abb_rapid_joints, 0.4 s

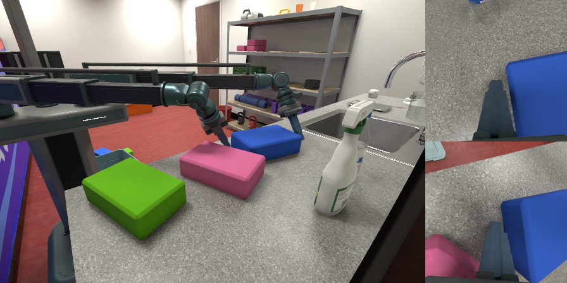R joints -44 184 227 25 -70 -115, 629 517 42, -3 52 -85, 44 77 46, 0. L joints 47 214 232 28 -68 -71, 770 778 49, 57 -3 -82, -27 -95 -15, 0. Torso joints 667. Camera 1151 65 378, -73 54 -43, 60 80 -1
T_ROB_R: MoveAbsJ [-43.8,184.3,226.6,25.2,-70.3,-115.0], vmax, fine, tool0;
T_ROB_R: g_MoveTo 0.0;
T_ROB_L: MoveAbsJ [46.5,214.3,232.2,28.3,-68.2,-71.0], vmax, fine, tool0;
T_ROB_L: g_MoveTo 0.0;
Set_torso [667.1];

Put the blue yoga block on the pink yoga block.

T_ROB_R: MoveAbsJ [-43.7,186.9,229.2,25.2,-70.3,-115.0], vmax, fine, tool0;
T_ROB_L: MoveAbsJ [48.3,219.8,237.4,28.9,-69.1,-72.6], vmax, fine, tool0;
T_ROB_L: g_MoveTo 1.3;
